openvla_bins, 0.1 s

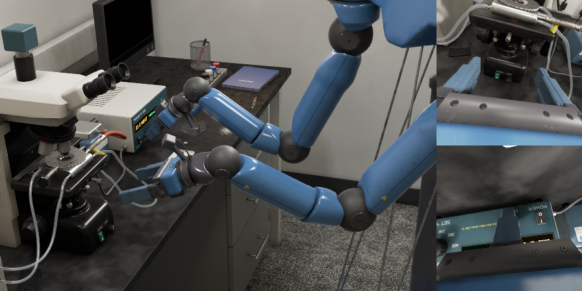R -204 -33 2057, -64 56 53, -33 43 -84, 0. L -189 90 1531, -90 24 36, 23 -43 87, 94. Camera 904, -3 -90 -44

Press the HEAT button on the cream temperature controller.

128 128 128 128 128 128 0 128 128 128 128 128 128 255
